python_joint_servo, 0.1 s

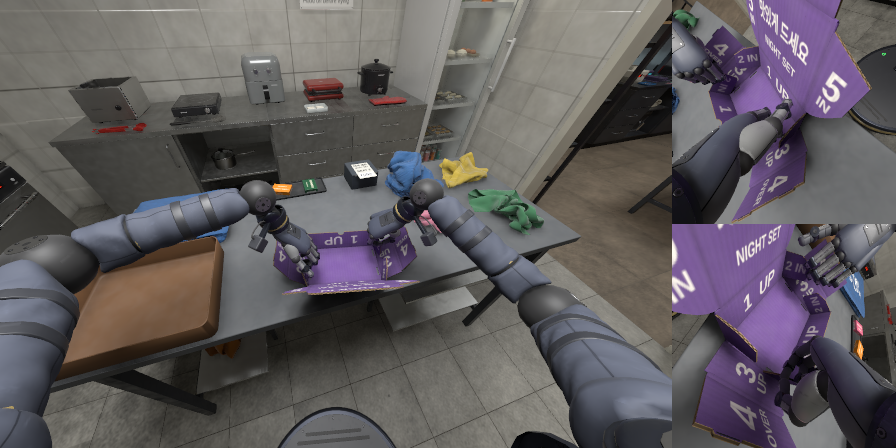R joints 47 35 -42 91 68 -82 -58, 571 -176 897, 24 -19 -95, 3 98 -19, 0, tips 17 39 106, 20 50 107, 7 44 69, -10 41 61, -22 40 55. L joints 78 34 -86 96 89 -72 -29, 500 96 914, 0 32 -95, -1 95 32, 0, tips 64 -96 79, 23 -81 105, 5 -85 111, -13 -78 106, -31 -69 91. Torso joints 704. Base. Camera 132 -5 1419, 72 -5 -70, -7 -100 0
right.servo_j([0.819, 0.611, -0.727, 1.592, 1.195, -1.423, -1.005])
right.gripper.move(0.000)
right.move_thumb(0.017, 0.039, 0.106)
right.move_index(0.020, 0.050, 0.107)
right.move_middle(0.007, 0.044, 0.069)
right.move_ring(-0.010, 0.041, 0.061)
right.move_little(-0.022, 0.040, 0.055)
left.servo_j([1.363, 0.597, -1.505, 1.672, 1.546, -1.259, -0.513])
left.gripper.move(0.000)
left.move_thumb(0.064, -0.096, 0.079)
left.move_index(0.023, -0.081, 0.105)
left.move_middle(0.005, -0.085, 0.111)
left.move_ring(-0.013, -0.078, 0.106)
left.move_little(-0.031, -0.069, 0.091)
torso.move(0.704)
base.move(0.000, 0.000, 0.000)

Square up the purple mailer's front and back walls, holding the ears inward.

right.servo_j([0.798, 0.618, -0.730, 1.610, 1.190, -1.411, -0.999])
right.move_thumb(0.018, 0.041, 0.105)
right.move_index(0.020, 0.049, 0.107)
right.move_middle(0.006, 0.044, 0.069)
right.move_little(-0.021, 0.040, 0.056)
left.servo_j([1.353, 0.569, -1.503, 1.601, 1.550, -1.254, -0.559])
left.move_thumb(0.064, -0.097, 0.079)
left.move_ring(-0.014, -0.078, 0.105)
left.move_little(-0.031, -0.069, 0.092)
